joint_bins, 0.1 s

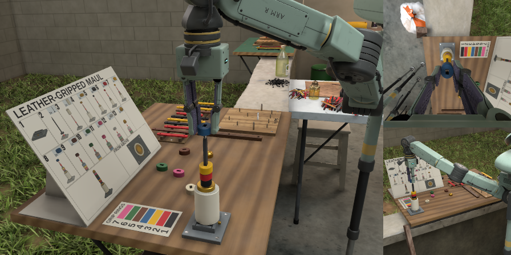R joints -64 119 85 47 71 113 -59, 712 361 245, 0 0 -100, 94 -34 0, 26. Torso joints 606. Base. Camera 735 983 492, 0 -92 -38, -100 1 -4

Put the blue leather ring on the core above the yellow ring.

126 127 128 132 128 126 126 37 128 128 128 128
